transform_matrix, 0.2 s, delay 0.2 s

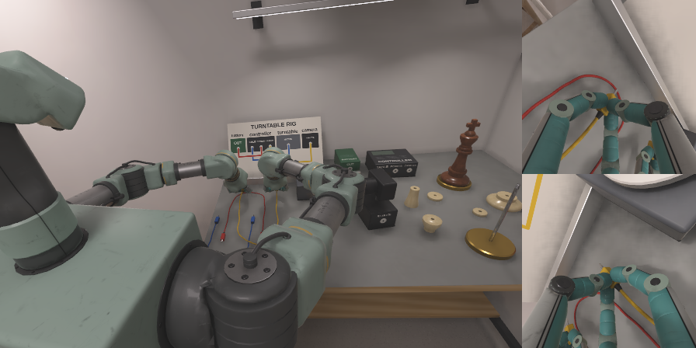R 713 -113 51, 58 9 -81, -80 -13 -59, 3, tips 0 -5 142, 12 3 145, -11 4 145. L 692 21 52, 59 1 -81, 81 2 59, 3, tips 0 5 142, 12 -3 145, -11 -3 144. Base. Camera -116 -290 629, 82 23 -51, 21 -97 -10
right matrix: 0.160 -0.798 0.581 0.713 -0.987 -0.129 0.094 -0.113 0.000 -0.589 -0.808 0.051; gripper: 0.003; thumb: 0.000 -0.005 0.142; index: 0.012 0.003 0.145; middle: -0.011 0.004 0.145
left matrix: -0.022 0.810 0.586 0.692 1.000 0.022 0.009 0.021 -0.006 0.586 -0.810 0.052; gripper: 0.003; thumb: 0.000 0.005 0.142; index: 0.012 -0.003 0.145; middle: -0.011 -0.003 0.144
base: 0.000 0.000 0.000

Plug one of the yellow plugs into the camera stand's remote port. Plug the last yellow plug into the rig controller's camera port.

right matrix: 0.160 -0.805 0.571 0.710 -0.987 -0.131 0.090 -0.113 0.002 -0.578 -0.816 0.062; gripper: 0.013; thumb: 0.000 0.006 0.136; index: -0.018 -0.007 0.123; middle: 0.018 -0.007 0.124
left matrix: -0.023 0.816 0.578 0.689 1.000 0.020 0.012 0.022 -0.002 0.578 -0.816 0.062; gripper: 0.012; thumb: 0.000 -0.005 0.135; index: -0.018 0.006 0.123; middle: 0.016 0.006 0.125
